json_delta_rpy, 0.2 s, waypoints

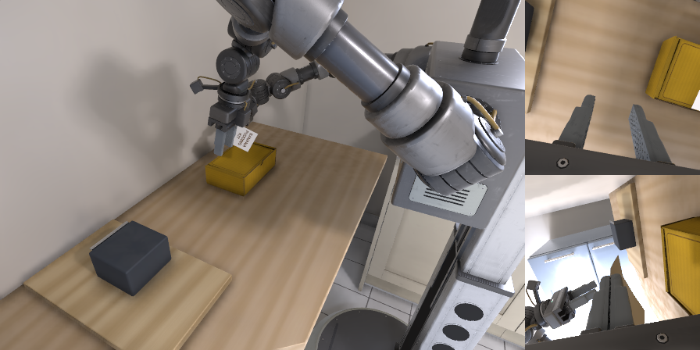R 645 -44 1086, 1 98 -17, 0 -17 -98, 0. L 536 168 1132, 20 1 -98, 2 -100 0, 40. Base. Camera 158 776 1517, 34 -76 -55, -91 -42 3

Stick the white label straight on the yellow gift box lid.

{"right": {"position": {"x": 0.0, "y": 1.8, "z": -0.2}, "rotation": {"roll": -0.1, "pitch": 0.0, "yaw": 0.0}}, "left": {"position": {"x": 0.0, "y": 1.8, "z": -0.2}, "rotation": {"roll": -0.1, "pitch": 0.0, "yaw": 0.0}}, "base": {"forward": 0.3, "left": 0.0, "turn_left": -2.9}}
